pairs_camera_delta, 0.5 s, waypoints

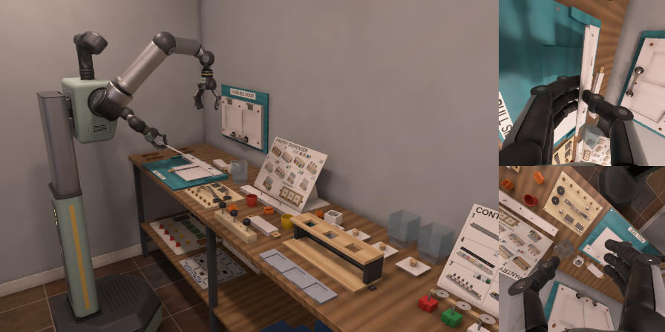R -210 -305 1955, -1 95 32, -96 -9 25, 69, tips 0 -44 145, 23 43 146, 0 42 147, -23 43 147. L -526 -133 2393, 61 51 61, 56 -82 13, 0, tips 0 8 142, 23 -9 146, 0 -9 145, -23 -10 145. Base. Camera 1619, 0 -95 -32

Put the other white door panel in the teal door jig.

R: position x=+0 y=+0 z=+0 grip=-1 thumb thumb_x=+0 thumb_y=+0 thumb_z=+0 index index_x=+0 index_y=+0 index_z=+0 middle middle_x=+0 middle_y=+0 middle_z=+0 ring ring_x=+0 ring_y=+0 ring_z=+0 | L: position x=+6 y=+14 z=+14 rotation rx=+0.1 ry=+0.1 rz=-0.1 thumb thumb_x=+0 thumb_y=-31 thumb_z=-21 index index_x=+0 index_y=+24 index_z=-13 middle middle_x=+0 middle_y=+22 middle_z=-12 ring ring_x=+0 ring_y=+21 ring_z=-12 | base forward=+0 left=+0 turn_left=+0.0
